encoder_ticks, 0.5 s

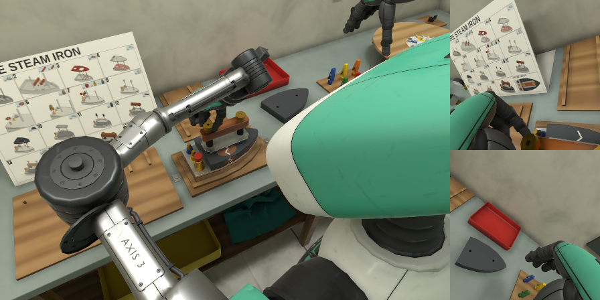R joints 108 101 -53 123 92 -96 32, 382 -416 303, 0 0 -100, 98 -21 0, 96, tips 15 -12 123, 21 106 124, 4 106 125, -13 107 122, -28 104 102. L joints 115 10 -92 97 65 -102 108, 518 -52 154, 4 1 -100, -91 -42 -4, 9, tips 15 -29 124, 15 -63 125, 7 -45 63, -10 -42 57, -22 -41 51. Torso joints 172. Base. Camera 73 240 655, 53 -41 -75, -63 -78 -2
3277,3200,1450,3443,3094,961,2417,96,15,-12,123,21,106,124,4,106,125,-13,107,122,-28,104,102,3358,2161,1000,3147,2786,892,3275,9,15,-29,124,15,-63,125,7,-45,63,-10,-42,57,-22,-41,51,172,0,0,2048

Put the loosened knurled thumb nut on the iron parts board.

3279,3198,1454,3441,3096,957,2417,96,15,-12,123,21,106,124,4,106,125,-13,107,122,-28,104,102,3423,1982,915,2869,3006,737,3591,0,17,-45,119,18,-46,119,7,-44,63,-10,-42,57,-21,-41,52,170,0,0,2048
